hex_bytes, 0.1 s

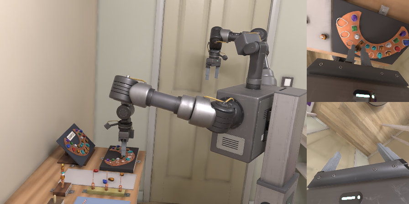R 387 285 1952, 0 100 0, -62 0 -78, 110. L -103 606 1437, 0 100 0, 1 0 100, 17. Base. Camera 670, 2 23 97, 100 -7 0

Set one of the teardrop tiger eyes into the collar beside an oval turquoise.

8008008008008008000007868B581D8097F87AEFF0800800800
